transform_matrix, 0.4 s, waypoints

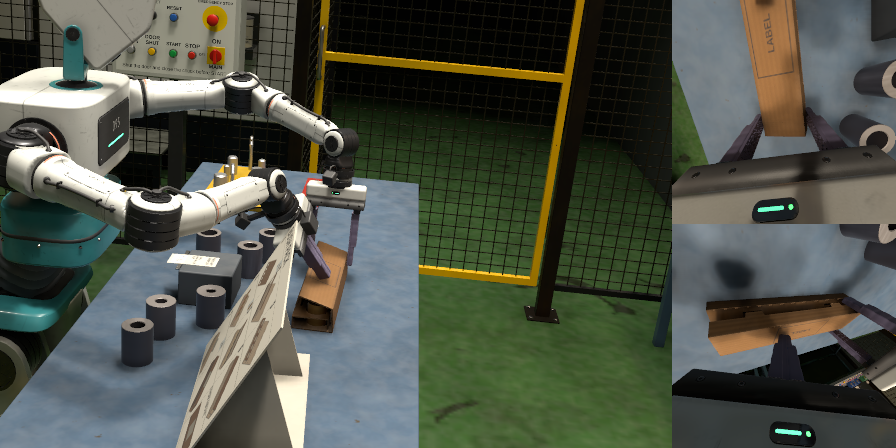R 582 -17 83, 44 40 -80, 3 89 46, 0. L 587 156 45, -1 -12 -99, -100 3 0, 76. Base. Camera 672 -1757 825, -4 94 -34, 99 7 8
right matrix: -0.899 0.025 0.438 0.582 0.220 0.889 0.401 -0.017 -0.379 0.456 -0.805 0.083; gripper: 0.000
left matrix: -0.028 -1.000 -0.006 0.587 -0.993 0.029 -0.115 0.156 0.115 0.002 -0.993 0.045; gripper: 0.076
base: 0.000 0.000 0.000

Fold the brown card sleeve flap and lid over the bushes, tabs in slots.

right matrix: -0.900 0.026 0.434 0.580 0.219 0.890 0.400 -0.019 -0.376 0.455 -0.807 0.070
left matrix: -0.032 -0.999 -0.008 0.587 -0.993 0.033 -0.117 0.155 0.117 0.004 -0.993 0.045; gripper: 0.075
